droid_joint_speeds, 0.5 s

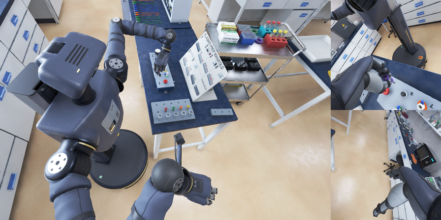R joints 105 53 -70 118 80 -98 62, 484 -200 1110, 0 0 -100, 100 0 0, 96, tips 15 -12 123, 21 106 124, 4 106 125, -13 107 122, -28 104 102. L joints 79 111 -78 113 131 -97 -100, 242 451 944, 0 0 -100, 26 97 0, 4, tips 15 -36 124, 24 -55 126, 6 -56 125, -10 -43 56, -22 -42 51. Torso joints 614. Base. Camera 349 -263 1663, -1 51 -86, 98 17 9

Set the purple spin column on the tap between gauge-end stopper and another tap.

[0.00, 0.00, 0.00, 0.00, 0.00, 0.00, 0.00, 0.00, 0.000, 0.000, 0.000, 0.000, 0.000, 0.000, 0.000, 0.000, 0.000, 0.000, 0.000, 0.000, 0.000, 0.000, 0.000, 0.00, 0.36, -0.08, -0.56, 0.07, 0.26, 0.31, 1.00, 0.000, 0.000, 0.000, 0.000, 0.000, 0.000, 0.000, 0.000, 0.000, 0.000, 0.000, 0.000, 0.000, 0.000, 0.000, 0.000, 0.000, 0.000, 0.000]
